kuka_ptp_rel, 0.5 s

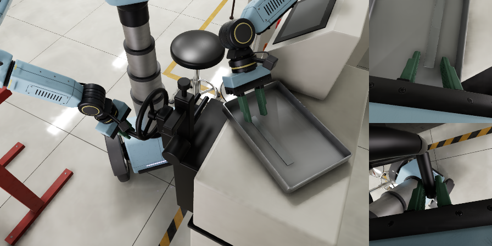R joints 72 36 -123 102 -110 34 -149, 338 -117 184, -2 33 -94, 68 -68 -26, 18. L joints 87 45 -110 111 -142 68 94, 524 221 382, 62 11 -78, 18 -98 1, 38. Torso joints 395. Camera 908 -78 964, -57 16 -81, 29 96 -2

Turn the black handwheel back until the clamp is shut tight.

R: PTP_REL {A1 0.26, A2 0.16, A3 0.04, A4 0.36, A5 0.07, A6 0.20, A7 0.08}
R: GRIP(12.2)
L: PTP_REL {A1 9.39, A2 2.28, A3 3.50, A4 4.25, A5 11.00, A6 5.09, A7 -5.45}
SET_torso({t1 -2.2})
